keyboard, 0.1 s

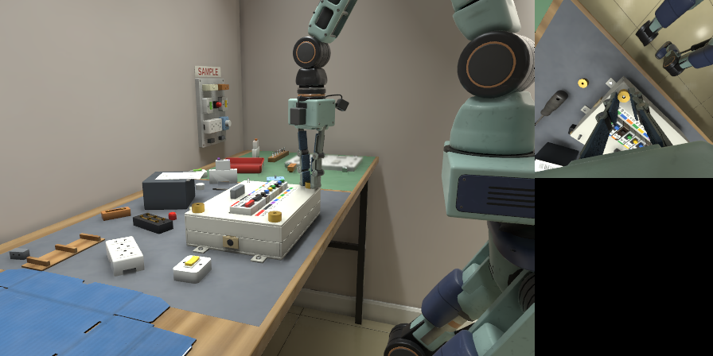R 97 221 910, 0 100 0, 61 0 -79, 23. Base. Camera 1093, 0 23 97, 100 2 0

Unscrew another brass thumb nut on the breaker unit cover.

> q12 x11
